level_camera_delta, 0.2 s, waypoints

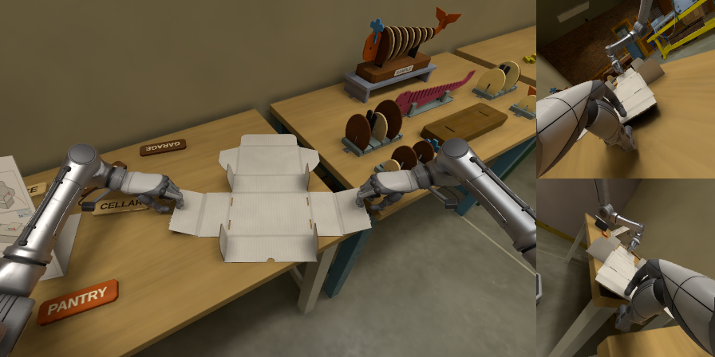R 278 609 455, -38 92 1, -92 -38 2, 11, tips 17 32 122, 18 70 124, 7 47 80, -11 43 71. L -268 609 449, 39 92 1, -92 39 -4, 10, tips 17 -33 122, 18 -70 124, 7 -47 80, -11 -43 71. Base. Head 0 47. Camera 636, 0 73 68, 100 0 0

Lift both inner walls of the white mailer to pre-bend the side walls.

R486515499500500498499t500500500i500500500m500500500r500500500 L515514499500500497499t500500500i501500499m500500500r500500499 B500500500 E501500
